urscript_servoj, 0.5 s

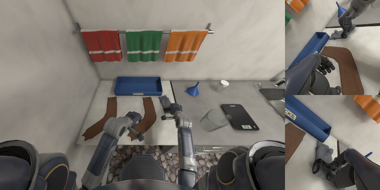R joints 35 -13 -25 102 0 -36 -7, 472 -224 319, 29 -3 -96, 95 -9 29, 4, tips 16 35 125, 23 53 126, 4 54 126, -13 48 122, -28 49 110. L joints 2 -13 -31 126 -4 -78 -5, 330 40 401, 0 0 -100, -87 50 0, 46, tips 15 -16 124, 21 -77 125, 4 -77 125, -12 -78 122, -28 -80 109. Torso joints 753. Base. Head 0 52. Camera 107 0 986, 62 0 -79, 0 -100 0
servoj([0.6040, -0.2216, -0.4444, 1.7767, 0.0006, -0.6363, -0.1275]) # right
rq_move(245) # right
set_thumb([0.016, 0.035, 0.125]) # right
set_index([0.023, 0.053, 0.126]) # right
set_middle([0.004, 0.054, 0.126]) # right
set_ring([-0.013, 0.048, 0.122]) # right
set_little([-0.028, 0.049, 0.110]) # right
servoj([0.0356, -0.2219, -0.5339, 2.2036, -0.0762, -1.3629, -0.0802]) # left
rq_move(133) # left
set_thumb([0.015, -0.016, 0.124]) # left
set_index([0.021, -0.077, 0.125]) # left
set_middle([0.004, -0.077, 0.125]) # left
set_ring([-0.012, -0.078, 0.122]) # left
set_little([-0.028, -0.080, 0.109]) # left
set_torso([0.753])
set_base([0.000, 0.000, 0.0000])
set_head([0.0005, 0.9058])

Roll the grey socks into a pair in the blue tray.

servoj([0.5589, 0.1000, -0.4897, 1.7260, 0.1063, -1.1513, -0.1107]) # right
rq_move(254) # right
set_thumb([0.019, 0.068, 0.110]) # right
set_index([0.019, 0.033, 0.117]) # right
set_middle([0.005, 0.042, 0.121]) # right
set_ring([-0.013, 0.047, 0.122]) # right
rq_move(132) # left
set_ring([-0.012, -0.077, 0.121]) # left
set_little([-0.027, -0.079, 0.109]) # left
set_base([0.000, 0.000, -0.0002])
